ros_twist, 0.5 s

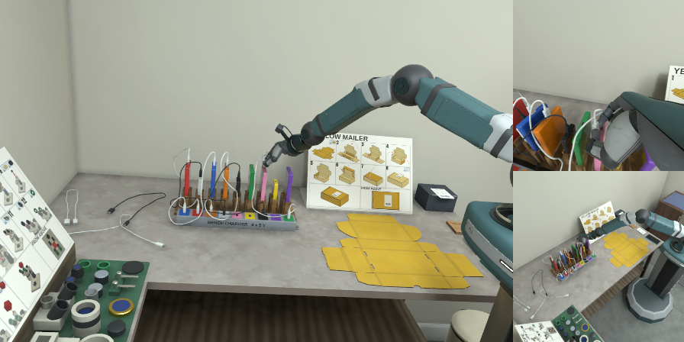R 542 -621 193, 62 -2 -79, -10 -99 -6, 1, tips 20 35 107, 18 58 108, 6 45 63. Base. Camera 695 742 707, -9 -93 -37, -99 6 10

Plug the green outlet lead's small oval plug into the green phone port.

twist: {linear: {x: -0.041, y: -0.002, z: -0.016}, angular: {x: -0.14, y: 0.20, z: 0.17}}
gripper: {position: 0.000}
thumb: {thumb_x: -0.002, thumb_y: -0.006, thumb_z: 0.002}
index: {index_x: -0.002, index_y: 0.004, index_z: 0.004}
middle: {middle_x: 0.000, middle_y: 0.000, middle_z: 0.000}
cmd_vel: {linear: {x: 0.000, y: 0.000}, angular: {z: 0.000}}
